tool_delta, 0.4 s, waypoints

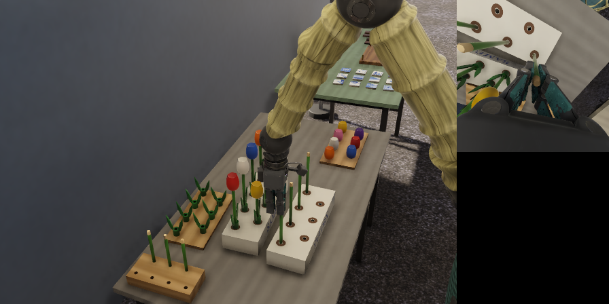R 93 846 1042, 0 100 0, -29 0 -96, 8. Base. Camera 1043, -3 53 85, 100 5 0

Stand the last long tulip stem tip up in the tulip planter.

R500500509500500500492 B500500500
